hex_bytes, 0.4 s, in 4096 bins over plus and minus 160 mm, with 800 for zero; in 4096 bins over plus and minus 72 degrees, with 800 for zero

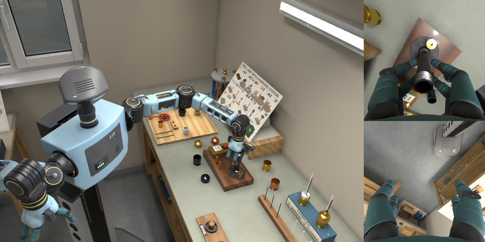R -363 751 494, 0 100 0, 51 0 86, 112, tips 19 -66 131, 19 66 131, -19 66 131, -19 -66 131. L 266 1052 1107, 0 100 0, -61 0 -79, 24, tips 19 20 131, 19 -21 132, -19 -16 130, -19 16 130. Base. Camera 1175, 0 59 80, 100 0 0

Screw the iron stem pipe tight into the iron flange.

8008008008008008000008008008008008008008008008008008008008628BD802803800278C7B8008008008008008008007F17FE8008147FE800800800
